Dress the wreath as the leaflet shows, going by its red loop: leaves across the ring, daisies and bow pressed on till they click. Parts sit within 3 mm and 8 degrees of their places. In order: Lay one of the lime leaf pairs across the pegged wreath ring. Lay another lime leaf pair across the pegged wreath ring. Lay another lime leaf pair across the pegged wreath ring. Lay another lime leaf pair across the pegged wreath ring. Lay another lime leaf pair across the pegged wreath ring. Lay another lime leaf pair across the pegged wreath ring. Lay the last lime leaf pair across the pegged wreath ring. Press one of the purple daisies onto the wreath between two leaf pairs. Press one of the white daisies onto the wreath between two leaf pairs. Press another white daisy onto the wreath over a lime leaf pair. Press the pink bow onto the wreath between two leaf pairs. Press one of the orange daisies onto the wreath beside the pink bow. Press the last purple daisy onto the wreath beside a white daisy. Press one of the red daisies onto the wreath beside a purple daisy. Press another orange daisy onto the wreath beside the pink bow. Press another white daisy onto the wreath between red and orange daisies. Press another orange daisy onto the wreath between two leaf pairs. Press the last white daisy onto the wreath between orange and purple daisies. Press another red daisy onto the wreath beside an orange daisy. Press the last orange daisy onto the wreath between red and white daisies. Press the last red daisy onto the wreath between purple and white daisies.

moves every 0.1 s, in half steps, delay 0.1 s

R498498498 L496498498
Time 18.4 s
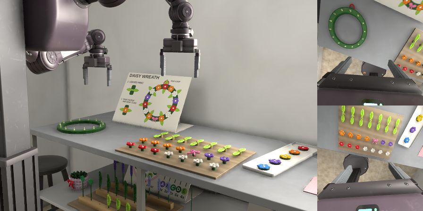C510 R518525543500600500594500465110e534426476 L429545632500600500594500465110e392512556

B500500498
B502499491
B504499482
B505498473
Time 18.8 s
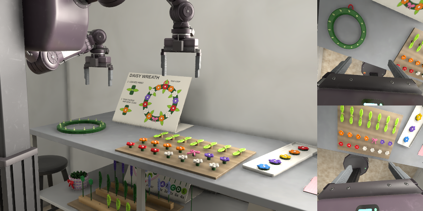C510 R520525541500600500593500463110e534426473 L433545632500600500593500462110e395512557

B506497465
B508496458
B509496450
B510495443
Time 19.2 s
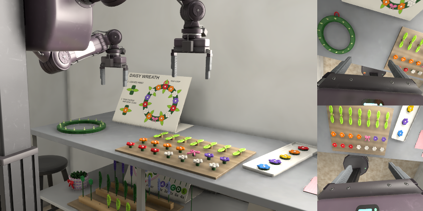C510 R530525529500600500587500451110e535426460 L455545630500600500587500451110e407512561

R496498498 B512495437
B513494432
B513494428
B514493424
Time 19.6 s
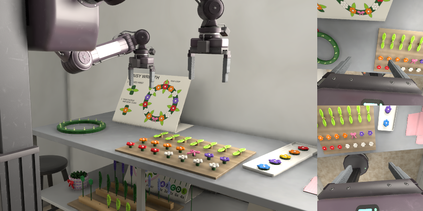C510 R542525507500600500575500434110e533426438 L489545621500600500575500434110e428512563

B515493421
B515493420
B514493419
B514493419
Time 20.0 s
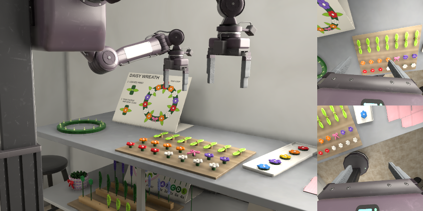C510 R549525481500600500560500420110e527426419 L522545604500600500560500420110e447512561

B514493421
B514493423
B514493426
B513494430
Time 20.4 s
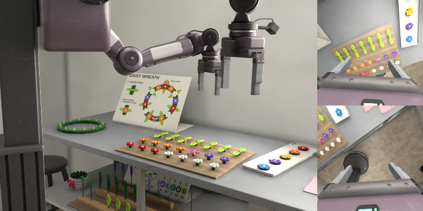C510 R550525448500600500536500407110e510426392 L557545573500600500536500407110e476512551

B512495436
B511495442
L496498502 B510496447
B508496454
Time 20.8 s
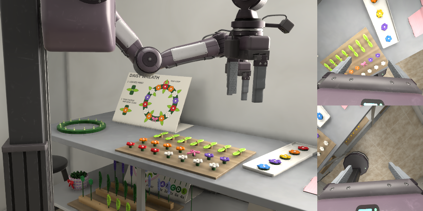C510 R546525426500600500519500402110e496426378 L576545548500600500518500402110e492512541

B507497462
B506498471
B504499479
B502499488
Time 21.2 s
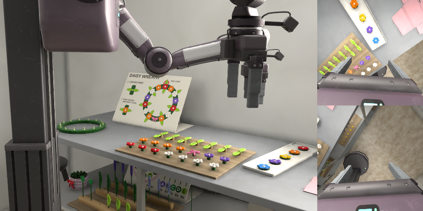C510 R542525415500600500509500400110e488426372 L583545534500600500509500400110e499512535

hold
hold
hold
hold
